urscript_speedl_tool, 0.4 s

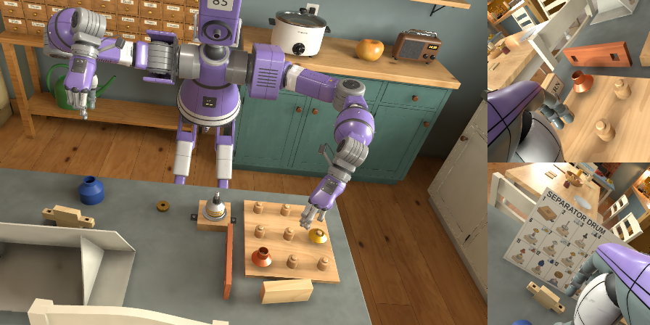R -342 582 877, 0 100 0, -5 0 -100, 23, tips 15 21 124, 16 73 125, 6 44 74, -10 40 66. L 314 781 757, -1 100 0, 58 0 81, 65, tips 15 -7 125, 24 -87 126, 6 -87 125, -10 -40 66. Base. Camera 888, 9 62 78, 99 -14 0

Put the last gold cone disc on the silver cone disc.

speedl(in_tool([0.000, 0.000, 0.000, 0.00, 0.00, 0.00]), a=5) # right
rq_move(195) # right
set_thumb([0.000, 0.000, 0.000]) # right
set_index([0.000, 0.000, 0.000]) # right
set_middle([0.000, 0.000, 0.000]) # right
set_ring([0.000, 0.000, 0.000]) # right
speedl(in_tool([-0.069, 0.032, 0.026, 0.00, -0.01, -0.09]), a=5) # left
rq_move(80) # left
set_thumb([0.000, 0.000, 0.000]) # left
set_index([0.000, 0.000, 0.000]) # left
set_middle([0.000, 0.000, 0.000]) # left
set_ring([0.000, 0.000, 0.000]) # left
set_base([0.000, 0.000, 0.000])
